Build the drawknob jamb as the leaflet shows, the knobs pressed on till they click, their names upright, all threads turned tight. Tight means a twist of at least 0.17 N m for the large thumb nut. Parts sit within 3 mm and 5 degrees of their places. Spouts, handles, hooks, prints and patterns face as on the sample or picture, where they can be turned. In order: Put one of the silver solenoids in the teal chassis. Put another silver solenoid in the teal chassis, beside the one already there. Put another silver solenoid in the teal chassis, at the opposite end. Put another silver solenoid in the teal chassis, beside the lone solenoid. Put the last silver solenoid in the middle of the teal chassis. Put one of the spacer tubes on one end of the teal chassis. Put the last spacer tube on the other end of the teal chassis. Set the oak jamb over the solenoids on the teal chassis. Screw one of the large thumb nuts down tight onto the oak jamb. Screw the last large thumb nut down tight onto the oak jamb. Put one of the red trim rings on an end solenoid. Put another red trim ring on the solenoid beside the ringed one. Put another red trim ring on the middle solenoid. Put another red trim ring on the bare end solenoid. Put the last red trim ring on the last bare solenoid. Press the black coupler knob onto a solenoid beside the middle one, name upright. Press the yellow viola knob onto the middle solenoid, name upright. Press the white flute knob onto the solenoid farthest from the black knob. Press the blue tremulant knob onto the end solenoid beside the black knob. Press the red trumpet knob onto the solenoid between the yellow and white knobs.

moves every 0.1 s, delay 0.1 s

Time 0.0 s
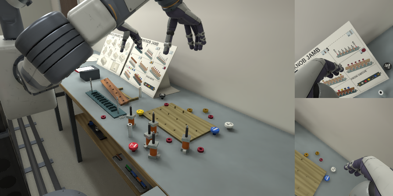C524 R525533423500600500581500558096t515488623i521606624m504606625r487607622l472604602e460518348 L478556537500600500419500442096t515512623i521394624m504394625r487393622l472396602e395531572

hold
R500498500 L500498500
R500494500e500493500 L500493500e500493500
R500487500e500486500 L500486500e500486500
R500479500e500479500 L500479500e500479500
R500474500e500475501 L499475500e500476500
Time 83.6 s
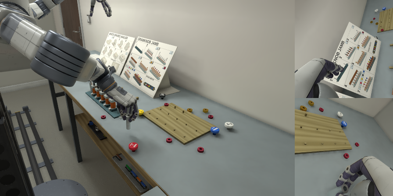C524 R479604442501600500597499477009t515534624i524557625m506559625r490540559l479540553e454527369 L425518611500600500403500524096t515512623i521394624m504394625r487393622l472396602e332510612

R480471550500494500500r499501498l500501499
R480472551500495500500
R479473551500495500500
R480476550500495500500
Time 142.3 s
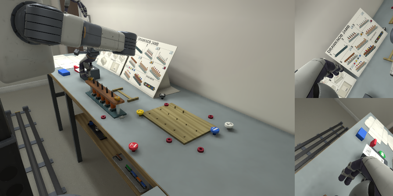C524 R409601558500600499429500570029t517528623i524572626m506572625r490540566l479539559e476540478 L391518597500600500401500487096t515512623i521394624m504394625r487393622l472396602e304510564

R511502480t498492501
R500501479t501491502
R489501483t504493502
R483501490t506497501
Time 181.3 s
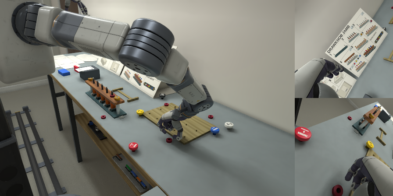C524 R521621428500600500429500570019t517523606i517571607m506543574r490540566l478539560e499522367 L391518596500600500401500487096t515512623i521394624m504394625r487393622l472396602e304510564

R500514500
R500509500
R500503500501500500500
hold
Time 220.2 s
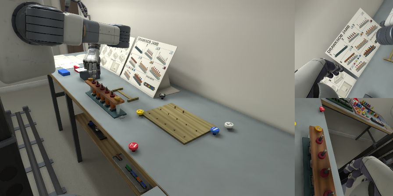C524 R430589527500600499493499400078t517496625i520602625m505576623r490540566l479539560e469533486 L391518596500600500401500487096t515512623i521394624m504394625r487393622l472396602e304510564

Rt498497499m500512499
Rm500507499
R505498500500502500500t499511501i500489501m500488500
R512496500500505500500t500515501i500488501m500488500e510493495
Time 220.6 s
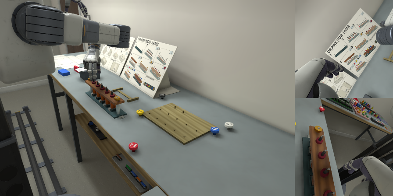C524 R430589527500600499493499400096t515488623i524606624m506605625r490540566l479539560e469533486 L391518596500600500401500487096t515512623i521394624m504394625r487393622l472396602e304510564

R518494500500510500500t500515501i500487500m500489500e515486494
R519495500500514500500t500512500i500490500m500488500e517486492
R518495501500518500500t500513500i500488500m500488500e517493490
R516496501500520500500t500513500i500488500m500488500e517499488
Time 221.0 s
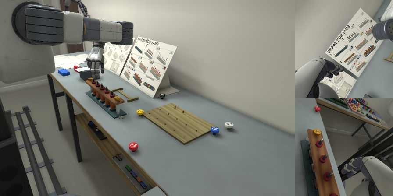C524 R435587527500600499482499402071t515504624i524590625m506591626r490540566l479539560e473529484 L391518596500600500401500487096t515512623i521394624m504394625r487393622l472396602e304510564

R515496501500521500500t500505500i500494500m500497500e517504486
R514497500500521500500t500504500i500499500m500497500l500501499e517506485
R515496500500521500500i500496500m500495500l500501500
R515496500501521500500t500503500
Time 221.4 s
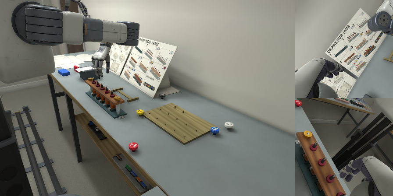C524 R442586527500600499453499412050t515515624i524580626m506581626r490540566l479539559e481530478 L391518596500600500401500487096t515512623i521394624m504394625r487393622l472396602e304510564

R515496500500520500500t500503500i500497500m500498500
R514497500500521500500t500501500i500498500m500499500
R514497500500521500500i500499500
R515497500500521500500
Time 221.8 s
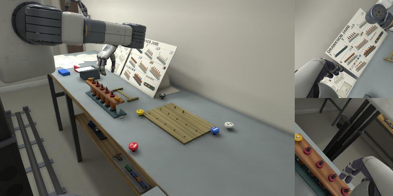C524 R447584527500600499433499426044t515518624i524577625m506577626r490540566l479540560e486531473 L391518596500600500401500487096t515512623i521394624m504394625r487393622l472396602e304510564

R515496500501520500500e517498482
R515496500500521500500e516498482
R515496501500521500500e515499482
R514496501500521501500e514500482
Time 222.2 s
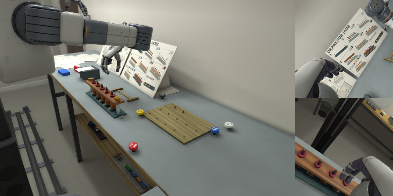C524 R453583527500600500415500447043t515517624i524576625m506576626r490540566l479540560e492531467 L391518596500600500401500487096t515512623i521394624m504394625r487393622l472396602e304510564

R514497501501521500500
R515496500500521500500
R515497500500521500500
R514496500500520500500
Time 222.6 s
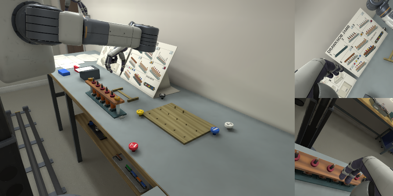C524 R458582527500600500404500474044t515517624i524576625m506576626r490540566l479540560e497531459 L391518596500600500401500487096t515512623i521394624m504394625r487393622l472396602e304510564

R514497500501520500500
R514497500500521500500
R515497500500521500500e512496479
R515496500500521500500
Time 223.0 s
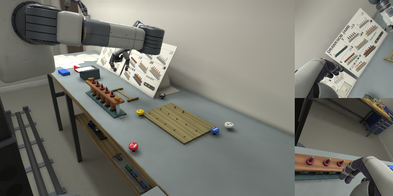C524 R464580527499600500400499501043t515517624i524576625m506576626r490540566l479540560e502531451 L391518596500600500401500487096t515512623i521394624m504394625r487393622l472396602e304510564

R515496500501521500500
R514496500500521500500
R514497500500521500500
R515496500500521500500
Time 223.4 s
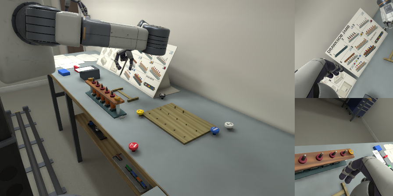C524 R470579527500600500406500533043t515517624i524576625m506576626r490540566l479540560e506529442 L391518596500600500401500487096t515512623i521394624m504394625r487393622l472396602e304510564

R515496500500521500500
R515496500500521500500e507492482
R514497501500520500500
R514497501501520500500
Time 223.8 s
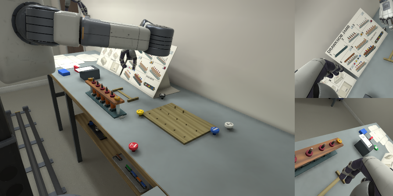C524 R475577527499600500416500555043t515517624i524576625m506576626r490540566l479540560e508528437 L391518596500600500401500487096t515512623i521394624m504394625r487393622l472396602e304510564

R515497500500521500500
R515496500500521500500
R515496500500521500500
R514496500500521499500
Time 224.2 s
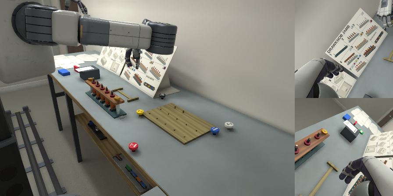C524 R481576528499600500435499576043t515517624i524576625m506576626r490540566l479540560e510526430 L391518596500600500401500487096t515512623i521394624m504394625r487393622l472396602e304510564

R514496500500521499500
R514496500500521500500e503490489
R515497501500521500500e502491492
R515497501500521500500e502491492
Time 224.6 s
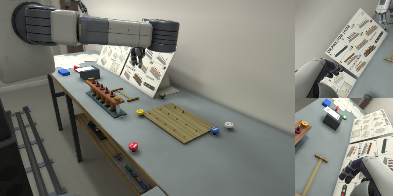C524 R487575527500600500458500591043t515517624i524576625m506576626r490540566l479540560e511523426 L391518596500600500401500487096t515512623i521394624m504394625r487393622l472396602e304510564

R515497500500521500500e502491492
R514497500500521500500e501494495
R514495500500521500500e501494495
R514496500500521500500
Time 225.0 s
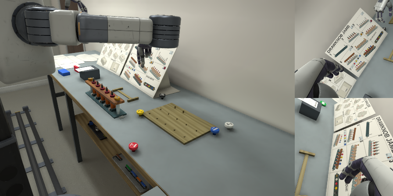C524 R492573528500600500485500599043t515517624i524576625m506576626r490540566l479540560e512520423 L391518596500600500401500487096t515512623i521394624m504394625r487393622l472396602e304510564

R514498500500521500500
R515495501500521500500
R515496501500521500500
R515496501500521499500
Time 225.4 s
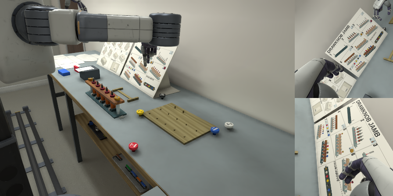C524 R498572528500600500514500599043t515517624i524576625m506576626r490540566l479540560e512518422 L391518596500600500401500487096t515512623i521394624m504394625r487393622l472396602e304510564

R514497500500521499500
R514496500500521500500
R514497500500521500500
R515497501500521500500
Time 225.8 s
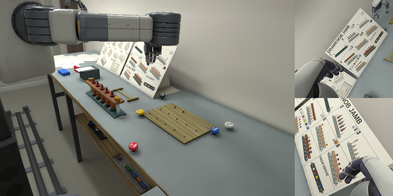C524 R504570528500600501541499591043t515517624i524576625m506576626r490540566l479540560e512518423 L391518596500600500401500487096t515512623i521394624m504394625r487393622l472396602e304510564

R514497501500521500500e499496508
R514496500500521500500e499493509
R515497500499521500500e498495512
R515498500499521500500
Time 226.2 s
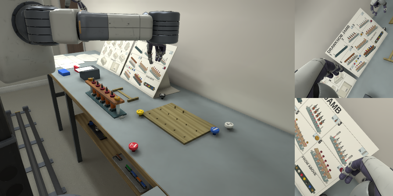C524 R509569528500600501565499576043t515517624i524576625m506576626r490540566l479540560e512517427 L391518596500600500401500487096t515512623i521394624m504394625r487393622l472396602e304510564

R515499501500521500500
R515502500500521500500
R514505500500521500500
R514509500500520500500
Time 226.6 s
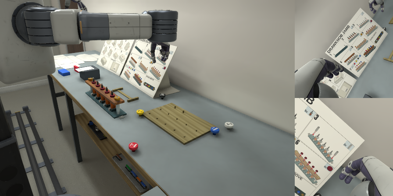C524 R516569528500600500585500552043t515517624i524576625m506576626r490540566l479540560e510517433 L391518596500600500401500487096t515512623i521394624m504394625r487393622l472396602e304510564

R512521501500518500500
R509538501500513499500e496514511
R504553500
R502560500500502500500
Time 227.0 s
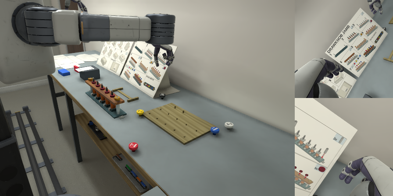C524 R520576528500600500594500534043t515517624i524576625m506576626r490540566l479540560e509521436 L391518596500600500401500487096t515512623i521394624m504394625r487393622l472396602e304510564

R500561500
R499559500500500500500e493525507
R500552499e493521507
R500542500
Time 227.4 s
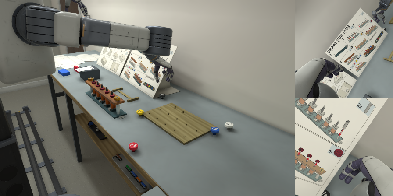C524 R520599528500600500595500532043t515517624i524576625m506576626r490540566l479540560e507531439 L391518596500600500401500487096t515512623i521394624m504394625r487393622l472396602e304510564

R500529500
R500514500
hold
hold
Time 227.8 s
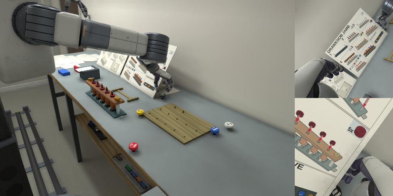C524 R520612528500600500595500532043t515517624i524576625m506576626r490540566l479540560e505537441 L391518596500600500401500487096t515512623i521394624m504394625r487393622l472396602e304510564

hold
hold
R500507500500501500500
R500515500500502500500
R499519500
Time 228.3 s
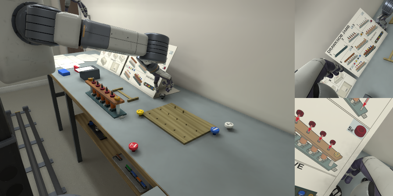C524 R520613528500600500595500531043t515517624i524576625m506576626r490540566l479540560e504538441 L391518596500600500401500487096t515512623i521394624m504394625r487393622l472396602e304510564

R500516500
R500509500
hold
R500500500
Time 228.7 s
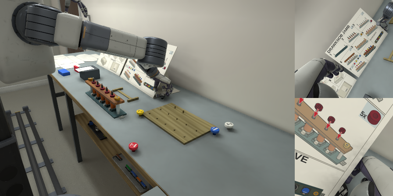C524 R520619528500600500595500530043t515517624i524576625m506576626r490540566l479540560e503540442 L391518596500600500401500487096t515512623i521394624m504394625r487393622l472396602e304510564

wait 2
Rt500512500i500488500m500488500
R500500500500499500500
Rt500505500i500495500m500495500
R500500500500500500500t501510498i499496499m500497498r500500499l500500499
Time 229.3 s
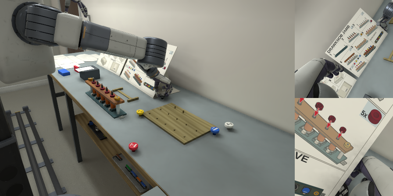C524 R520619528500600500595500531030t515523625i524568626m506568626r490540566l479540560e504540442 L391518596500600500401500487096t515512623i521394624m504394625r487393622l472396602e304510564

R500501500t502524492i498490496m500491495r500500497l500500497
Rt504535486i498483494m499484493
Rr500500497
R500500500500499500500t503533487i498481494m499482493r500500497l501501498
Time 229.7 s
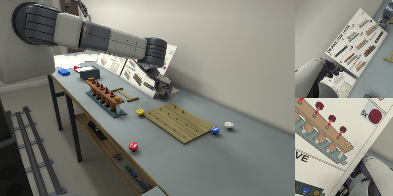C524 R520619528500600500595500531027t515526624i524568625m506568625r490540563l479540557e503541442 L391518596500600500401500487096t515512623i521394624m504394625r487393622l472396602e304510564

Rl501501498
Rr500500497l501501498
Rm500483493r500500497l500500498
R500496500
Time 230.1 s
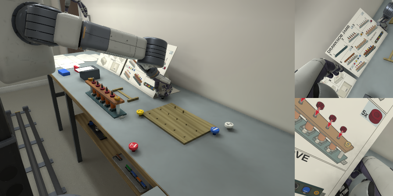C524 R520619528500600500595500532026t515526624i525568625m506568625r490540561l479541555e503541442 L391518596500600500401500487096t515512623i521394624m504394625r487393622l472396602e304510564

R500489500r500501497l500500498
R500478500
R500466500e507481496
R500454500r499501499l500501498e509474494
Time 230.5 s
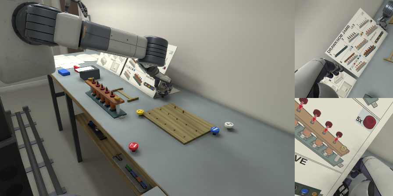C524 R520615528500600500595500532027t515526624i525568625m506568625r490541557l479541553e504539441 L391518596500600500401500487096t515512623i521394624m504394625r487393622l472396602e304510564

R498446499e509472494
R493446498499497500500e509474489
R487455495499490500500r500502499e508478487
R482468494500483500500
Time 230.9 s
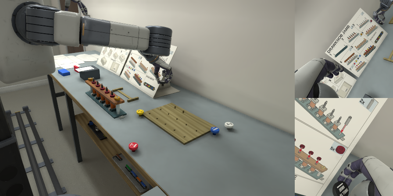C524 R519594527500600500594500534027t515526624i525568625m506568625r490542556l478542551e508527437 L391518596500600500401500487096t515512623i521394624m504394625r487393622l472396602e304510564

R482480493500480501500
R481487493500479501500
R481490494500479500500
R480492494500479500500
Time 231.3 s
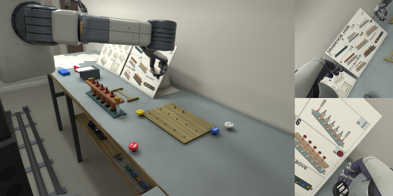C524 R512586525500600500584500554027t515526624i525568625m506568625r490543556l478542551e510524431 L391518596500600500401500487096t515512623i521394624m504394625r487393622l472396602e304510564

R480493494500479500500
R479494493500478500500e503492485
R479496493500478500500
R479497492500479501500
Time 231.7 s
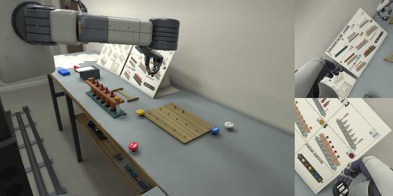C524 R504583523501600500565499576027t515526624i525568625m506568625r490543556l478542551e512522424 L391518596500600500401500487096t515512623i521394624m504394625r487393622l472396602e304510564

R479498492500479501500
R478498493500479501500
R478499493500479500500
R478499493500479500500
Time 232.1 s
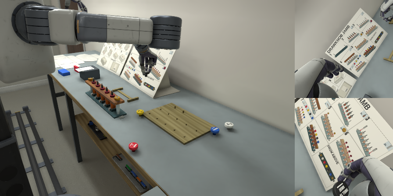C524 R496582520500600500541500591027t515526624i525568625m506568625r490543556l478542551e512521419 L391518596500600500401500487096t515512623i521394624m504394625r487393622l472396602e304510564

R478500492500479500500
R479501492500479501500t504533487
R479501493500479501500e501494494
R479501493500479500500
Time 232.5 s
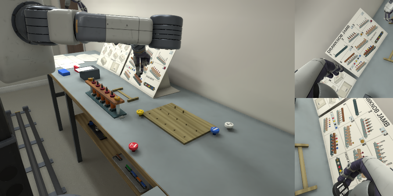C524 R487582517500600500514500599027t515526624i525568625m506568625r490543556l478542551e512520416 L391518596500600500401500487096t515512623i521394624m504394625r487393622l472396602e304510564

R478500493500479500500
R478501492500478500500
R479500493500479500500
R479501493500479500500
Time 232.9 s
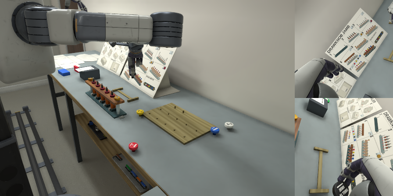C524 R479582514500600500485500599027t516526624i525568625m506568625r490543556l478542551e513518415 L391518596500600500401500487096t515512623i521394624m504394625r487393622l472396602e304510564

R478501493499479500500
R478501493499478501500
R478501493500478501500
R479501493500479500500
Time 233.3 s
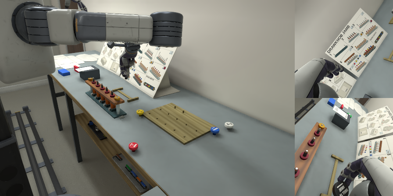C524 R471583512500600500458500591027t516526624i525568625m506568625r490543556l478542551e513518416 L391518596500600500401500487096t515512623i521394624m504394625r487393622l472396602e304510564

R478501492500479500500e499502509
R478501492500479500500e499502510
R478502493500479500500e499503511
R479503493500479500500e498506513
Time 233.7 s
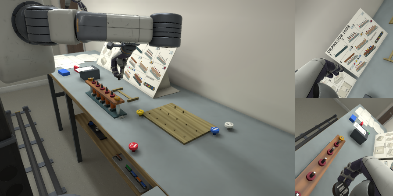C524 R462583509500600500434500575027t516526624i525568625m506568625r490543556l478542551e512519419 L391518596500600500401500487096t515512623i521394624m504394625r487393622l472396602e304510564

R479502493500479500500e498504514
R479503492500479501500
R478504492500481501500
R481507494499485500500
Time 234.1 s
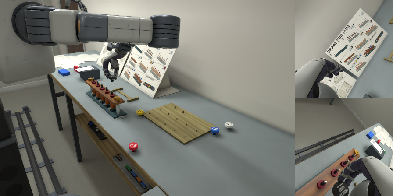C524 R454584506500600500416500554027t516526624i525568625m506568625r490543556l478542551e512521424 L391518596500600500401500487096t515512623i521394624m504394625r487393622l472396602e304510564

R484511495499491500500
R490512497500496500500
hold
hold
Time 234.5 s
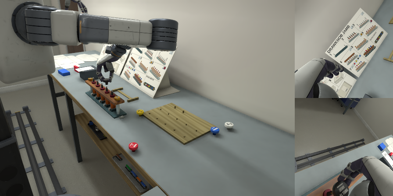C524 R448588504500600500409500541027t516526624i525568625m506568625r490543556l478542551e511524428 L391518596500600500401500487096t515512623i521394624m504394625r487393622l472396602e304510564

R500500500
hold
hold
R501501500499500500500
R501503500499501501500
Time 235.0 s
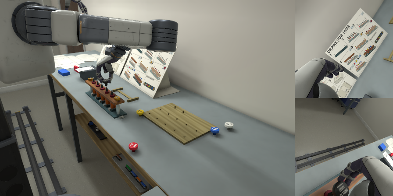C524 R447588504500600500409500541027t516526624i525568625m506568625r490543556l478542551e511525428 L391518596500600500401500487096t515512623i521394624m504394625r487393622l472396602e304510564

R501505500
R500506500
R500506500
R500506500
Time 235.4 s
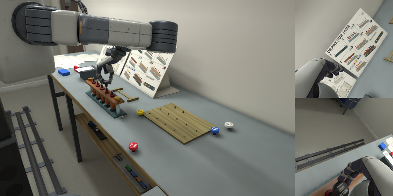C524 R447590504499600499409499542027t516526624i525568625m506568625r490543556l478542551e511526428 L391518596500600500401500487096t515512623i521394624m504394625r487393622l472396602e304510564

hold
hold
hold
R500503500500499500500t505538482i496478492m499481492
R500507500t506542480i496476491m499479492
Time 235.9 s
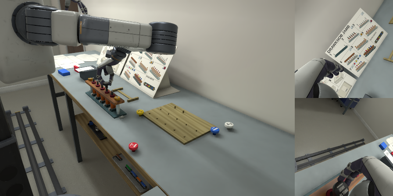C524 R447591504499600499409499542027t516526624i525568625m506568625r490543556l478542551e511526428 L391518596500600500401500487096t515512623i521394624m504394625r487393622l472396602e304510564

R500511500t506542479m499479491
R500515500i496475491
R500518499t504542479i496477492m499478490
R501521499
